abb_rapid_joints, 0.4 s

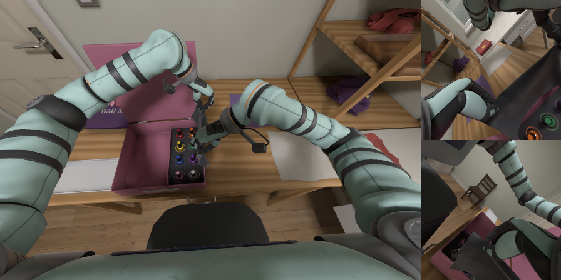R joints 55 40 -41 132 103 -87 22, 313 1 227, -1 14 -99, -3 99 14, 0, tips 14 38 102, 19 48 105, 3 47 104. L joints 77 35 -52 91 115 -92 6, 482 3 227, 0 13 -99, -4 99 13, 0, tips 14 -37 102, 15 -47 105, 4 -46 104. Torso joints 258. Base. Head -3 52. Camera 124 -5 589, 52 -3 -85, -5 -100 1
T_ROB_R: MoveAbsJ [55.2,39.7,-41.3,131.9,103.5,-86.7,22.3], vmax, fine, tool0;
T_ROB_R: g_MoveTo 0.0;
T_ROB_R: Set_thumb [14.3,37.7,102.4];
T_ROB_R: Set_index [18.9,48.2,104.8];
T_ROB_R: Set_middle [3.0,47.1,103.9];
T_ROB_L: MoveAbsJ [77.1,35.5,-52.4,91.1,115.4,-92.1,6.0], vmax, fine, tool0;
T_ROB_L: g_MoveTo 0.0;
T_ROB_L: Set_thumb [13.9,-36.8,102.4];
T_ROB_L: Set_index [15.3,-47.1,104.9];
T_ROB_L: Set_middle [3.8,-46.2,104.3];
Set_torso [257.9];
Set_base [0.0,0.0,0.0];
Set_head [-3.1,52.0];

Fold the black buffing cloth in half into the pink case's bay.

T_ROB_R: MoveAbsJ [57.4,26.5,-46.0,125.3,92.6,-84.3,24.7], vmax, fine, tool0;
T_ROB_R: Set_thumb [15.7,54.1,93.8];
T_ROB_R: Set_index [16.4,35.1,99.2];
T_ROB_R: Set_middle [3.5,41.5,101.1];
T_ROB_L: MoveAbsJ [75.0,45.9,-52.2,96.4,121.3,-96.8,4.2], vmax, fine, tool0;
T_ROB_L: Set_thumb [15.4,-54.1,94.1];
T_ROB_L: Set_index [16.4,-32.4,98.6];
T_ROB_L: Set_middle [3.8,-40.2,101.3];
Set_base [0.0,0.1,0.0];
Set_head [-3.2,52.0];
